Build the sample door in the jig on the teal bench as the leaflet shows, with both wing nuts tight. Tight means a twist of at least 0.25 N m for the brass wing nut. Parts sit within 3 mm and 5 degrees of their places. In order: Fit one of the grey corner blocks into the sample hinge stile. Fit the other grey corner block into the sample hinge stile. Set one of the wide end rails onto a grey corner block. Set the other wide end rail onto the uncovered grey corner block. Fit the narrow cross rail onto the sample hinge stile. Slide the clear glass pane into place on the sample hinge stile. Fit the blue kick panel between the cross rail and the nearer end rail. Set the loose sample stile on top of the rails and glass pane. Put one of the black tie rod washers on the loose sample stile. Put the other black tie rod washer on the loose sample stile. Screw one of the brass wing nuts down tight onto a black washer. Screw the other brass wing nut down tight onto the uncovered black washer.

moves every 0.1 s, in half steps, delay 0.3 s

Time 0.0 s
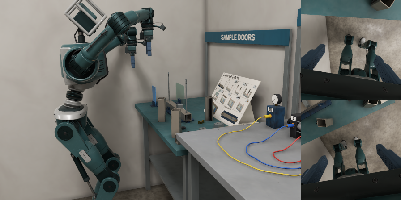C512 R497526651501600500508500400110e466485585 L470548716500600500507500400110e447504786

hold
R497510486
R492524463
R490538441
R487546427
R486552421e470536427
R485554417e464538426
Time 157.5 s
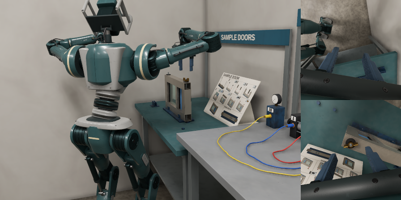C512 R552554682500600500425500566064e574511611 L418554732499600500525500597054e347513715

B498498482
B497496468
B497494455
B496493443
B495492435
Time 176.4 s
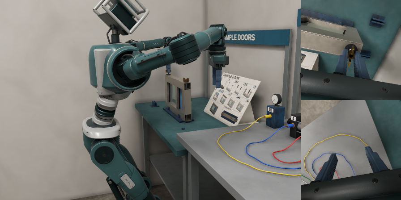C512 R567554547500600500503500600064e527511485 L529567766500600500476500597015e465520728

L500504500500514500500
L500502500500530500500
L500500500500558500500
L500500500500582500500
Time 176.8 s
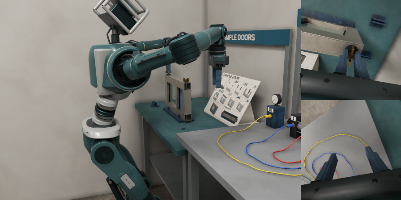C512 R567554547500600500503500600064e527511485 L529568766500600499477501597015e465520728

L500500500500598500500
L500500500500606500500e498496498
L500500500500608500500
L500500500500606500500
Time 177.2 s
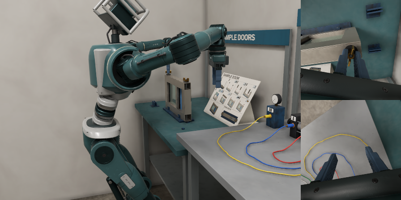C512 R567554547500600500503500600064e527511485 L529568766500600500523500597015e465521728

L500500500500600500500
L500500500500586500500
L500500500500552500500
L500500500500520500500
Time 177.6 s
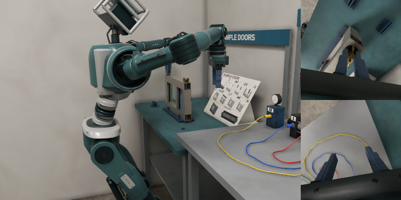C512 R567554547500600500503500600064e527511485 L529568766500600499579500561015e465520728

L500500500500504500500
hold
hold
L500502500500500500540
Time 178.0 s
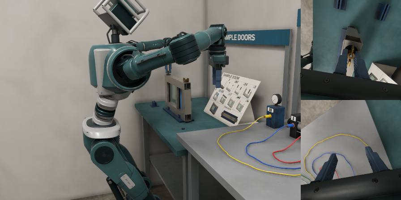C512 R567554547500600500503500600064e527511485 L529568766500600499597500525015e465521728

L500502500500500500540
L500500500500500500540
L500500500500500500540
L500500500500500500534
L500500500
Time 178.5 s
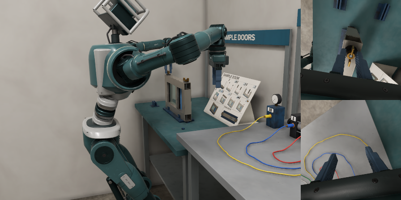C512 R567554547500600500503500600064e527511485 L529568766500600499597500524028e465521728

hold
hold
L498498498
L485496487
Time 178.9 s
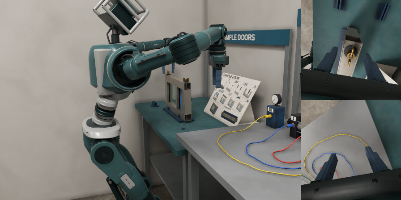C512 R567554547500600500503500600064e527511485 L529568766500600499597500524059e465521728

L472494471
L469494461500496500500
L471496461500492500500
L465500469500490500500
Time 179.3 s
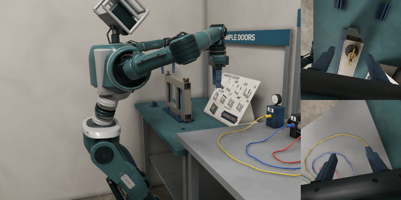C512 R567554547500600500503500600064e527511485 L528568765500600499597500524071e463521728

L456502485498490500500
L457500509498488500500
L466500534498488500500
L483502546500488500500
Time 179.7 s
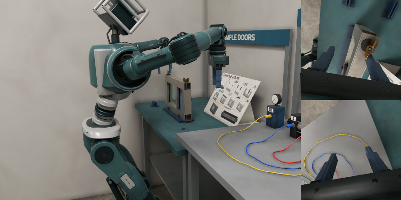C512 R567554547500600500503500600064e527511485 L521567758500600500596500529071e452523730

L498502549500488502500
L523502540500488502500e542480495
L542500524500488500500
L549498498502488500500
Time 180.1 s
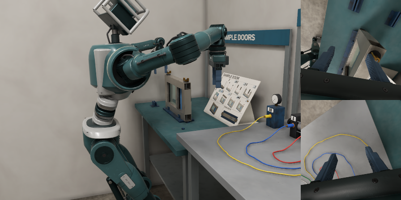C512 R567554547500600500503500600064e527511485 L515567761500600499594500535071e448525730

L544500476502490500500
L537500462502490500500
L527500453500490498500
L506500450500490498500
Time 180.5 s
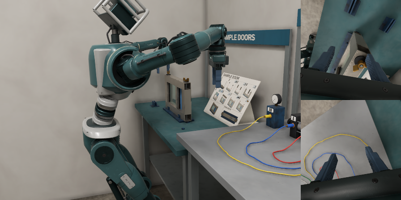C512 R567554547500600500503500600064e527511485 L521567768499600499590501544070e458521729

L482500455500490500500
L465500470500490500500
L456500487498488500500
L455502511498488500500
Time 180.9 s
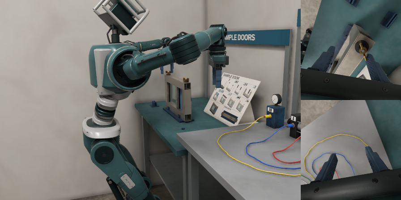C512 R567554547500600500503500600064e527511485 L526567759500600500586500551071e458521729

L462502532498488500500
L481502545500488500500
L498502547500486502500
L524500538500488502500
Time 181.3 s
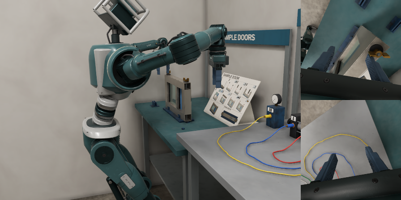C512 R567554547500600500503500600064e527511485 L518567756500600500582500558071e449524730

L540500526500488500500
L547500502502488500500
L545500480502490500500
L539500461500490500500
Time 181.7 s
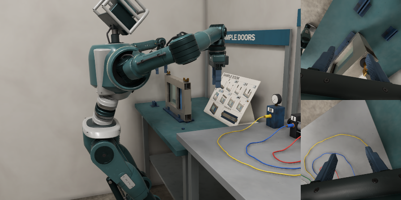C512 R567554547500600500503500600064e527511485 L517568764499600499576501564070e453523730

L531500455500490498500e506492499
L512500450500490498500
L487500456500490500500
L465500470500490500500
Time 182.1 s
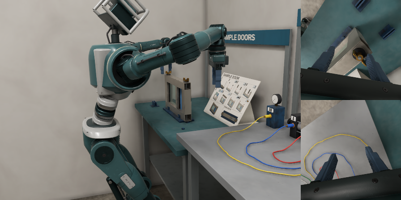C512 R567554548500600500503500600064e527511485 L525568763499600500571501570070e460522729

L455500489500490500500
L451500512498488500500
L459500529498488500500
L478502543500486500500
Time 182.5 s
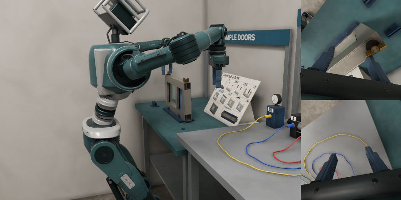C512 R567554547500600500503500600064e527511485 L526568754500600500566500575071e455522730

L504502546500486500500
L527500539500488502500
L540500526502490502500
L548500504502490500500
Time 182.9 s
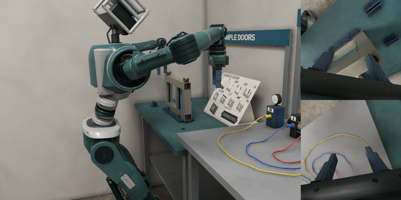C512 R567554547500600500503500600064e527511485 L517568758500600499559500581070e449524730

L550500484500488500500
L542500469500490500500
L534500458502490500500
L511500453502490498500
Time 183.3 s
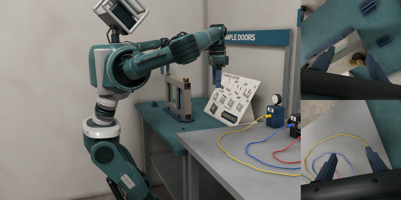C512 R567554547500600500503500600064e527511485 L524568763499600499552501586070e459522729

L486500454500490498500
L465500470498490500500
L453500491498488500500
L451500512500490500500
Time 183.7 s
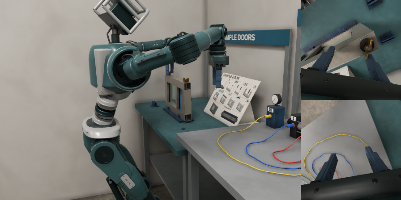C512 R567554547500600500503500600064e527511485 L530568756500600500545500589071e461521729

L457502527500492500500
L476502540
L500500547e520484498
L524500538500498502500e540482496
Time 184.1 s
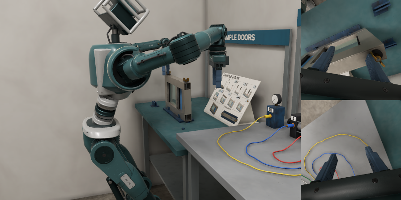C512 R567554547500600500503500600064e527511485 L523568753500600500538500592071e452524730

L534500528e546488495
L527502513e534492497
hold
hold
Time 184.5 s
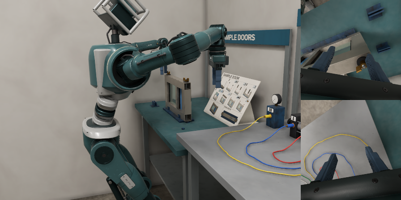C512 R567554547500600500503500600064e527511485 L521568761500600499536501593070e454522730

hold
L498498511
L498498519
L506500521500502500500
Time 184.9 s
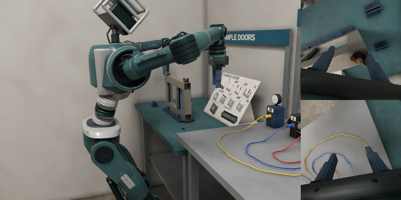C512 R567554547500600500503500600064e527511485 L525568762500600499535501594071e458521729

L519502514500504500500
L524504507500504500500
L521504504
L511502502502502500500
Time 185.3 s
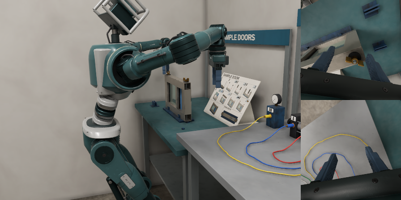C512 R567554547500600500503500600064e527511485 L524568765500600499536501593071e460521729

hold
hold
hold
L500500500500500500460
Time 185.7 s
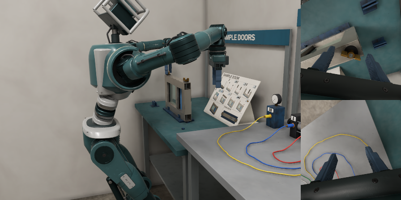C512 R567554547500600500503500600064e527511485 L529569766500600499538501592071e465520728

hold
hold
hold
hold
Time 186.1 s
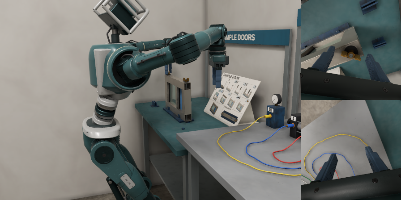C512 R567554547500600500503500600064e527511485 L529569766500600500538500592067e465520728

L500500500
L500500500498504500500
L500500500500526500500
L500500500500552500500
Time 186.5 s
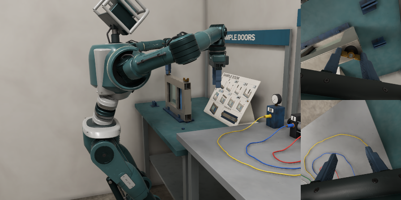C512 R567554547500600500503500600064e527511485 L529569766500600500538500592041e465520728

L500500500500570500500
L500500500500580500500
L500500500500584500500
L500500500500582500500
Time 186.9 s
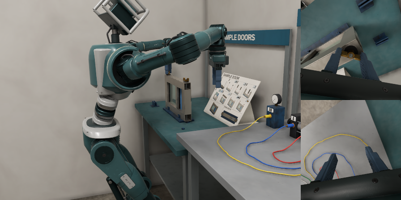C512 R567554547500600500503500600064e527511485 L529569766500600500554500584041e465521728

L500500500500578500500
L500500500500572500500
L500500500500560500500e502494500
L500500500500552500500
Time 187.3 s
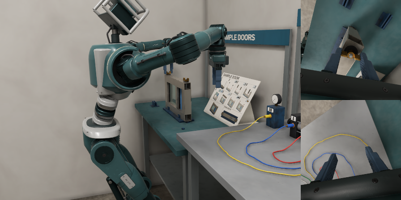C512 R567554547500600500503500600064e527511485 L529569766500600500592500540041e465521728

L500500500500544500500
L500500500500538500500
L500500500500522500500
hold
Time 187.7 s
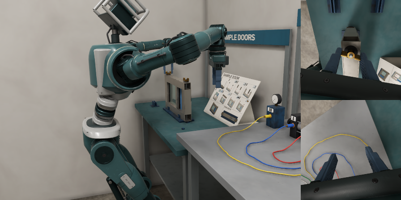C512 R567554547500600500503500600064e527511485 L529569766500600499600500497041e465521728

L500500500500504500500
hold
L500500500500504500529
hold
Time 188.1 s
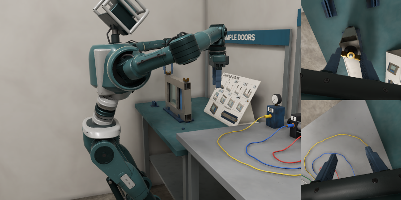C512 R567554547500600500503500600064e527511485 L529569766500600499598500481041e465521728

hold
hold
hold
hold
L500496500
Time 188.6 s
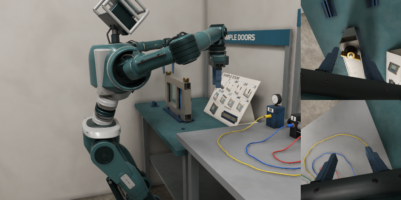C512 R567554547500600500503500600064e527511485 L529569766500600499598500480059e465521728

L500472500500498500500
L498444500
L485424495500498500500
L465418489
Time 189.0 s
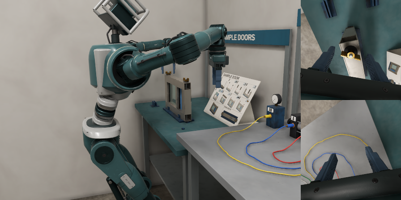C512 R567554547500600500503500600064e527511485 L529569766500600499598500479070e465521728

L441428484
L424440479
L420452480
L426458481
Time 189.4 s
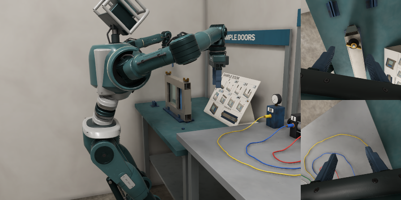C512 R567554547500600500503500600064e527511485 L527557766500600499598500480070e463517728

L444466485e457498501
L461476490e467486497
L480488494e483488497
hold
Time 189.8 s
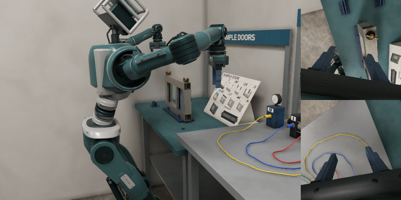C512 R567554547500600500503500600064e527511485 L510543761501600500598499480070e449519729

hold
hold
hold
hold
